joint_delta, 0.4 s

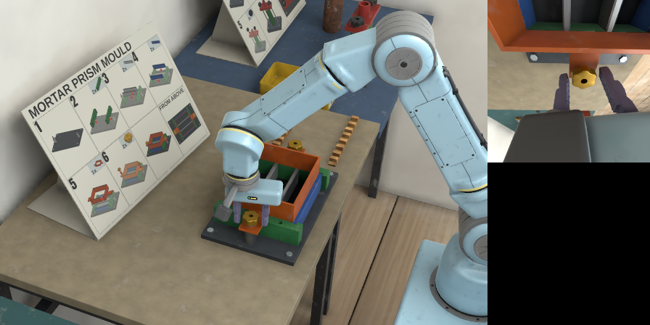R joints -11 26 4 109 -16 52 78, 514 116 879, 0 0 -100, -97 -25 0, 42. Torso joints 414. Camera 102 1130 1893, 29 -72 -63, -92 -39 2

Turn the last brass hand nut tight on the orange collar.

R594502649514406507060500
